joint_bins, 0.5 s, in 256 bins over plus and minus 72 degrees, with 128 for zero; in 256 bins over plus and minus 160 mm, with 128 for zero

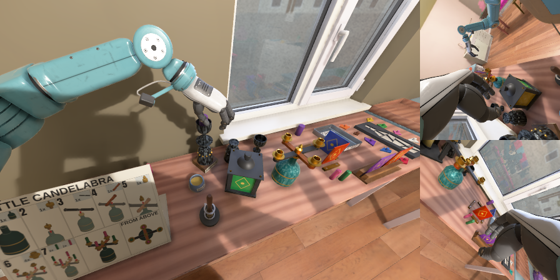R joints 0 56 59 113 64 -97 -29, 378 -592 242, 6 -31 -95, 98 20 0, 31, tips 15 24 125, 22 70 126, 4 70 125. L joints 111 26 -81 90 112 -62 -49, 529 -12 311, 31 -13 -94, 29 96 -4, 31, tips 15 -24 124, 21 -70 126, 4 -70 125. Torso joints 208. Base. Head 0 42. Camera 195 1 546, 74 0 -67, 0 -100 0

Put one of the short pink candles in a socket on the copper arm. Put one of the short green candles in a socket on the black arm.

128 128 128 128 128 128 128 84 128 128 128 128 128 128 128 128 128 129 130 128 129 129 127 127 82 128 128 128 128 128 128 128 128 128 128 128 128 128 128 128
